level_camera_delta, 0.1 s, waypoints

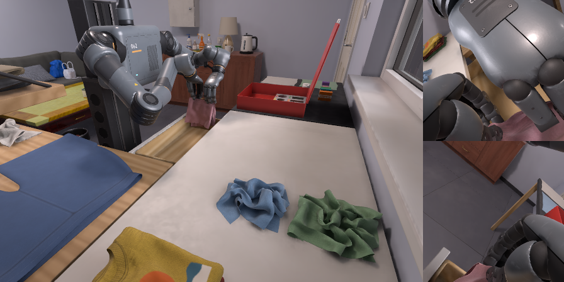R -92 359 1156, 0 100 2, 39 -1 92, 0, tips 15 46 120, 25 59 124, 6 61 125, -13 55 121. L -8 359 1113, -1 100 0, 40 0 92, 0, tips 17 -45 121, 25 -58 124, 6 -56 124, -13 -52 121. Base. Camera 1199, 0 47 88, 100 0 0

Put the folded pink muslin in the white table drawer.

R500515499499501499500t506525486i498481492m500488494r500499499 L502514499500500500500t505473485i498521491m500508496r500500500 B500500500
